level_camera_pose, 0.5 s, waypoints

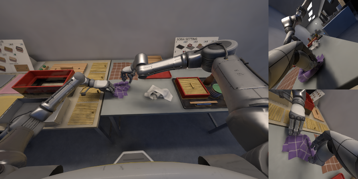R -56 523 524, 1 100 0, -85 1 53, 32, tips 15 26 134, 25 74 135, 6 75 135, -11 75 131. L -174 580 454, 46 88 11, -88 47 0, 0, tips 18 -45 134, 24 -57 135, 7 -56 136, -11 -51 132. Base. Head -3 50. Camera 1449, 0 77 64, 100 0 0
R486631381501600500415501553032t500500500i500500500m500500500r500500500 L457645364546588511412547500000t500500500i500500500m500500500r500500500 B500500500 E500500

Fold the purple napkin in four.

R485633378500600500437500578032m500501500 Lt503472486i497517492m499510495
